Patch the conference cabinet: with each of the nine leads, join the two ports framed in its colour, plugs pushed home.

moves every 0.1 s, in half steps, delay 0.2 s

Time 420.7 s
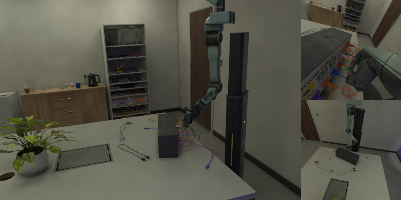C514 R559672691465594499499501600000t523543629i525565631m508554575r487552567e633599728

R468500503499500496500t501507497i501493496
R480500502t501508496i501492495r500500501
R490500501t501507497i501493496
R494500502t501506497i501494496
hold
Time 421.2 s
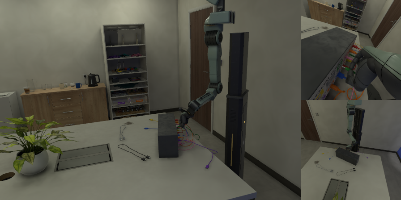C514 R552672692468595499499501600000t523543629i525565631m508554575r487552567e632600723

hold
hold
hold
R498498501499502498500
R496496499499504496500
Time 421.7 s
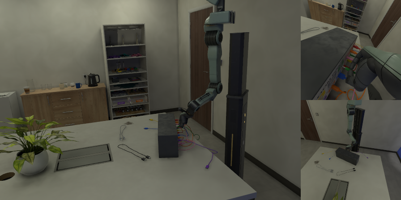C514 R552672692468595499500501600000t523542629i525565631m508554575r487552568e632600723

R496496499499504496500
R496498499
R494500500
R494500500
R494500500
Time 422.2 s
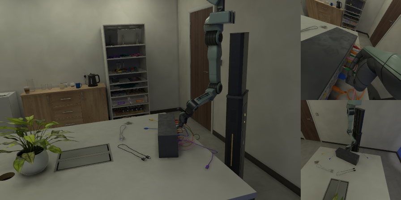C514 R550672692470595499502502600000t523542629i525565631m508554575r487552568e631600721

R492500500t501507496i501493496
Rt501506497i501494497
Rt501507497i501493496
Rt501508496i502492495
Rt501510495i502491494
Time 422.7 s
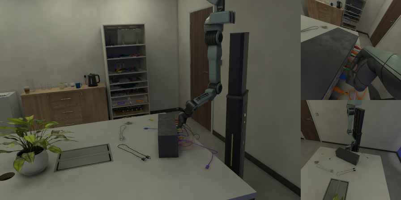C514 R549672692470595499502502600000t523542629i525565631m508554575r487552568e630600721

Rt501511495i502490494
Rt501512494i502488493
Rt501510495i502490494
R496500499500502500500t502515492i503486491m500500501
R491500498t503519489i504482487
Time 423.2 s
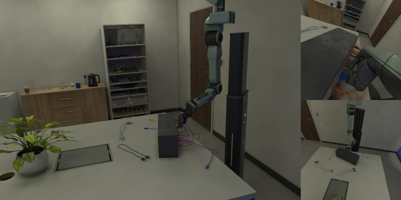C514 R549672692470595499502502600000t523543629i525565631m508554575r487552568e630600721

R489500499499504498500t504522487i505479485
R489500499499504498500t504525484i506477482
R489500499498504501500t504527482i506475480
R487500500498504501500t505528481i507474479
R485498500
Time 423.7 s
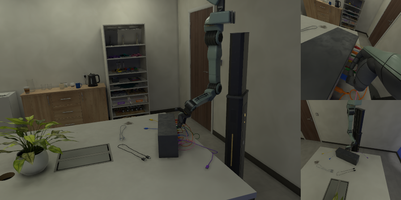C514 R548672692471596499505502600000t522543628i525565631m508554576r487552568e629601719

R485498500m500500499
R483498499
R485500500
R488498501
hold
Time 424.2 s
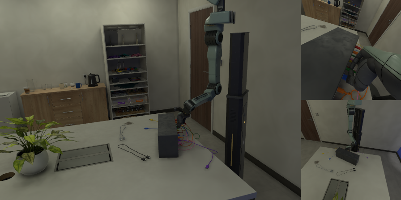C514 R547672692471596499506502600000t522544628i525565631m508554575r487552568e628601718

hold
hold
R485498500
R484500501
hold
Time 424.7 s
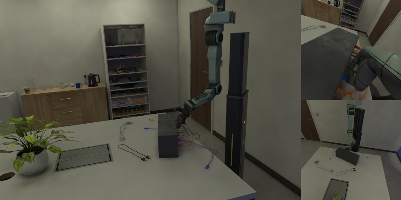C514 R547672692471596499506502600000t521544628i525565632m508554575r487552568e628601718

hold
R492498500
R498498501t504521487i505479485
R498500499t501508496i502492495
R499498498t500499500i500501500
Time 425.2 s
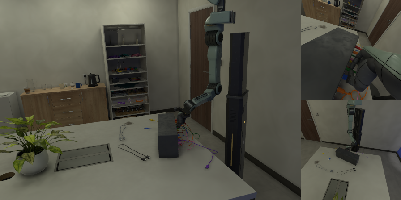C514 R547672692471596499506502600000t521544628i525565632m508554575r487552568e628601718

R503488495
R505476496t500499500
R506458498500498500500t500498500i500500499
R500444500500494500500t500497500i499504499m500499503r500499503
R479438506500484500500t500495500i499507499m500499507r500497507
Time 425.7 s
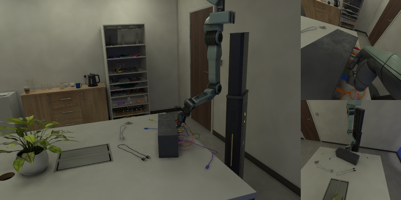C514 R547666691470596499505503600000t521543628i525566632m508554575r487552568e629600719

R454436514501476502500t501500500i500503499m499500508r500497508
R442442515501470502500t501498500i500503500m499500507r500498507
R438452516501466502500t501495500i500505500m500500503r500499505
R440458516501466504500t500493500i499507500m500500503
R446464514501466504500t500496501m500500503r500500502
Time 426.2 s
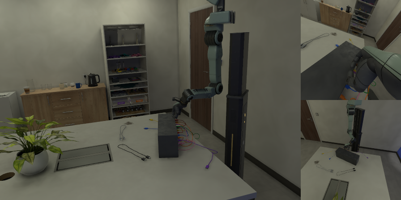C514 R534649694472595490478503598008t522537628i524575631m508553585r487548578e631600720

R450470513501464504500m500499504
R450474513501464504500t500501500m500500502
R451478512499466504500m500500502
R453480512499466504500m500500501
R455484511499464502500
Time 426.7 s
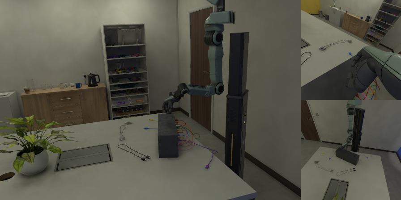C514 R520641697474595481447503585012t522535629i523579631m508553589r487548579e633600718

R455486511499464502500
R455488511499466504500
R455490509499466504500
R453494510501464502500
R453496512501464502500
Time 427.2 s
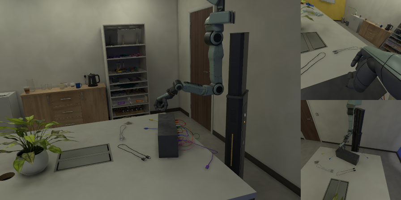C514 R508638700481594473422502562012t522535629i523579631m508553589r487548579e630601715

R455496511499466502500
R455498511499466502500
R453500512499466502500
R453504512499466502500
R453506512499466502500
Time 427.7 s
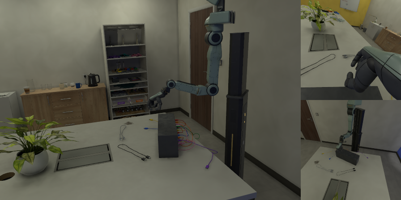C514 R497637703489594468406501535012t522535629i523579631m508553589r487548579e617601714

R451508510498466501500
R447510512498464501500
R446514514499464502500
R442520515501466502500
R439526514500468500500
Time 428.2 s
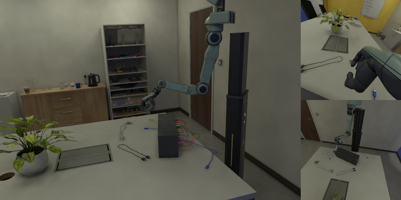C514 R483640706500593464400500502012t522535629i523579631m508553589r487548579e598598717

R443528513498472501500
R447530512499476502500
R459526508501482502500
R471520507501488502500
R485512505
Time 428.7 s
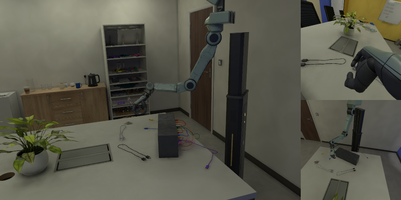C514 R468648709509593464403500475012t522535629i523579631m508553589r487548580e576589724

hold
hold
hold
hold
R499500498 B501500500
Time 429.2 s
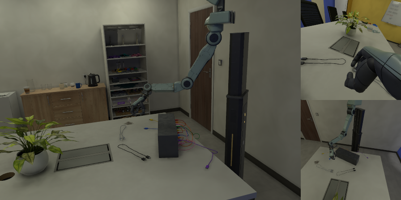C514 R466649709509593464404499474012t522535629i523579631m508553589r487548580e573587724

B508500501
B519500504
B531500507
B541500510
B548501512
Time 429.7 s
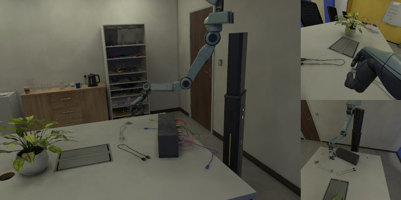C514 R461649711509593465404499473012t522535629i523579631m508553589r487548580e566587728

B553501513
B555501511
B554500511
B550500511
B544500511
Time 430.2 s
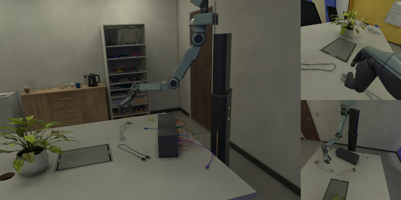C514 R435649718511593465405499469012t522535629i523579631m508553589r487548580e540587739

B535500509
B525500506
B513500504
hold
hold
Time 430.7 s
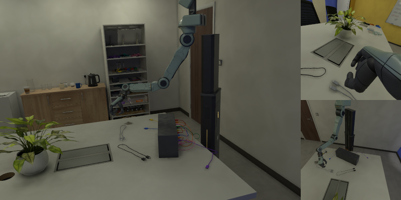C514 R419650722512593465406500466012t522535629i523579631m508553589r487548580e525587746

hold
hold
hold
hold
hold
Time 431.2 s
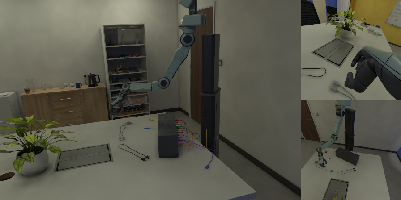C514 R420649721512593465406499466012t522535629i523579631m508553589r487548580e525587745

hold
hold
hold
R498504501
R500512500e500512500
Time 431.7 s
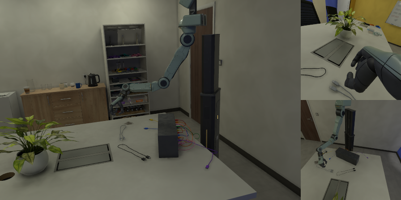C514 R420649721512593465406499466012t522535629i523579631m508553589r487548580e525587745

R502522499e500526500
R502534499e500536500
R500544500e498538501
R498552501e498538501
R498546501e498538501
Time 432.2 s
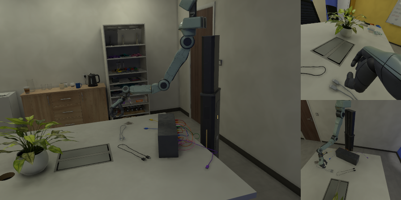C514 R420659721512593465406499466012t522535629i523579631m508553589r487548580e525594745

R500538500e500540500
R502538499e502542499
R502540499e502542499
R500540500e500542500
R500540500e500542500
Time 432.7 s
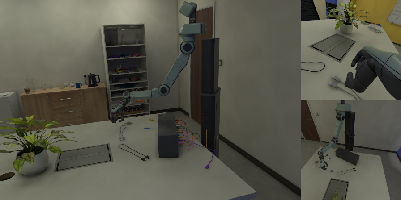C514 R420669721512593465406499466012t522535629i523579631m508553589r487548580e525605745

R500540500e500542500
R501540502e500542500
R501540502e500542500
R500540500e500540500
R500540500e500540500
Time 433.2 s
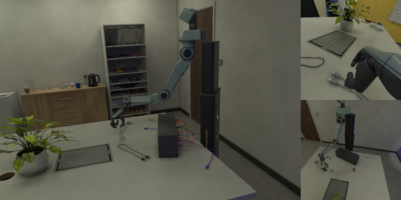C514 R420681721512593465406499466012t522535629i523579631m508553589r487548580e525617746

R500536500e500540500
R500528500e502540499
R500516500e502530499
R500506500
hold
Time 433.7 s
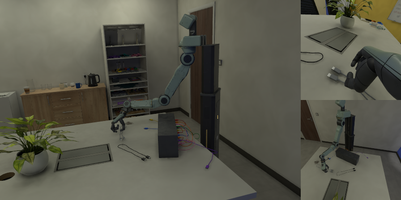C514 R420689721512593465406499466012t522535629i523579631m508553589r487548580e525627745

hold
hold
R503502489
R507506475500496500500
R512510457500490500500
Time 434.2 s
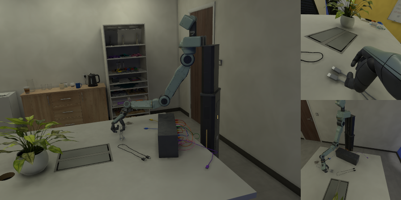C514 R421690720512593465406499465012t522535629i523579631m508553589r487548580e525627745

R515512439500484500500
R519514430500484500500
R519514430500488500500
R518516440
R514518454
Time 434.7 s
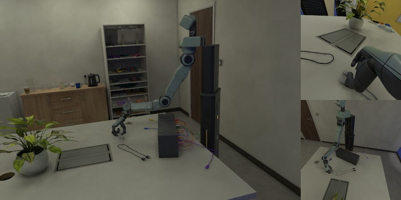C514 R425693703516593467411499454012t522535629i523579631m508553589r487548580e525628740

R507528475
R502534493
R498526509
R495514518
R494504523
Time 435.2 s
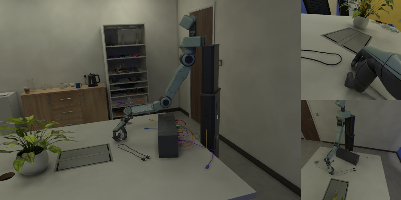C514 R426700699516593467411500454012t522535629i523579631m508553589r487548580e525628738

R496500522
R496502522t500499500
R496502522
R496500520
R496500520
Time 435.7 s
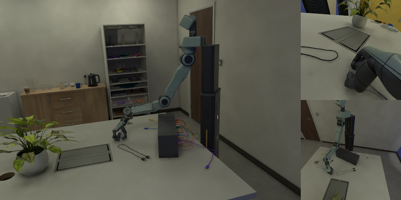C514 R425701705516593467411499454012t522534628i523579631m508553589r487548580e524627740

R496500520
R496500520
R496500516
R498500509
R499500504
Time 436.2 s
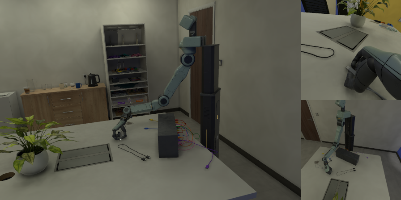C514 R424701710516593467411499454012t522534628i523579631m508553589r487548580e522626742

hold
hold
Rt499500501
hold
R500504500
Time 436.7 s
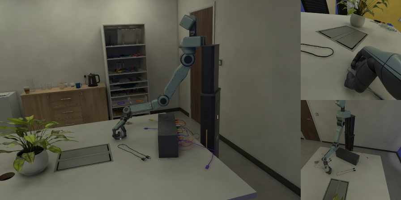C514 R424701710516593467411499454012t522534629i523579631m508553589r487548580e522626742

R500506500
R500506500
Rt500502500i500498500
Rt500505500i501495500
hold
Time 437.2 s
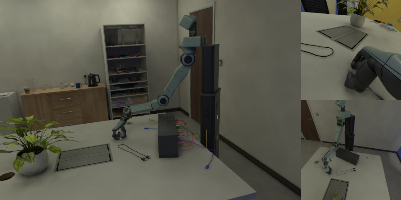C514 R424701710516593467411499454011t522535629i523578631m508553589r487548580e522625742

R500504500i501495500
Ri500495500
Ri500495500
Rt500497500i500499500
R500506500t500500498i501498498m500500499r500500499
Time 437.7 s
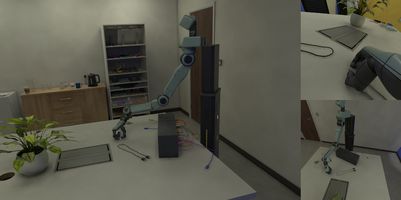C514 R424701710516593467411499454004t523539629i524571631m508553589r487548580e522625742

Rt500503498i501496497m500500496r500500496
Rt500506498i501495497
Rt500505499m500500496r500500496
R502504499t500506499i501494498m500500496r500500497
Rm500500496r500500497
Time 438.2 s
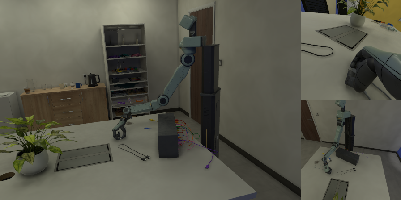C514 R424702710516593467411499454002t523540627i525569629m508553585r487548575e521625742

Rm500500496r500501497
R500506500t500506499m500500496r500501497
Rr500501497
Rm500500497r500501497
hold
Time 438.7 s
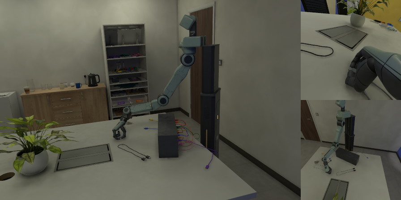C514 R424702711516593467411499454001t523540627i525569630m508553579r487549570e521625742

Ri500493497m500501498r500501498
R501506498
R503502489
R504498478
R506498465
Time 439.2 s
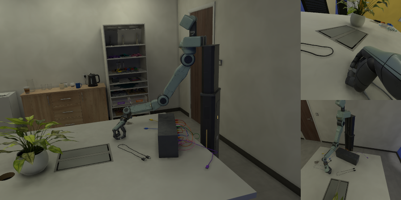C514 R424701709516593467411499454002t522540628i524568630m508554576r487551568e522626742

R507498454t501505498i501495497m500500499r499501500
R507498452t501503499i500497498
R507498454t501502500i500498499m500500501r500500501
R506500463
R505504474t501502499m500500502r500499502
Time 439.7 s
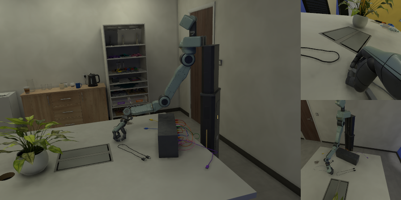C514 R426701698516593467411500454002t522540628i524569631m508554576r486552568e524627737

R502502485
hold
hold
hold
Rt500501499i500498499
Rt499500500i500499500
